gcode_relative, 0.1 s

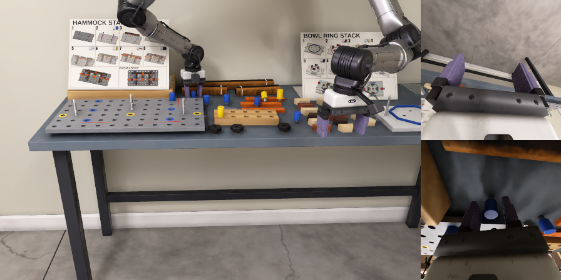R -307 -211 37, 1 0 -100, -10 99 0, 43. L 446 50 180, 0 0 -100, 0 -100 0, 94. Base. Camera 1278 -462 593, -88 18 -44, 20 98 0

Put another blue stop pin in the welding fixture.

T1 G91 G1 X-0.1 Y-0.2 Z0.7 A0.0 B0.0 C0.0 S3.1
